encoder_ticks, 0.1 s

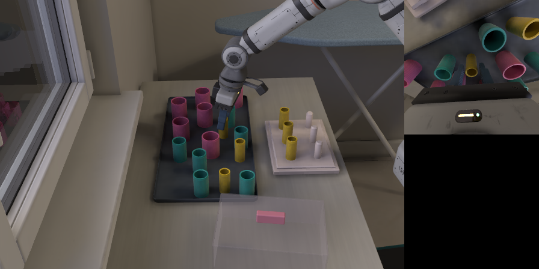R joints 25 37 94 0 39 1, 616 -258 57, 16 -8 -98, 43 90 0, 36. Torso joints 372. Camera 796 889 821, -8 -82 -57, -99 13 -4
2330,2464,3123,2043,2486,2058,36,372

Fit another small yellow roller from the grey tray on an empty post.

2330,2464,3122,2043,2486,2058,23,372
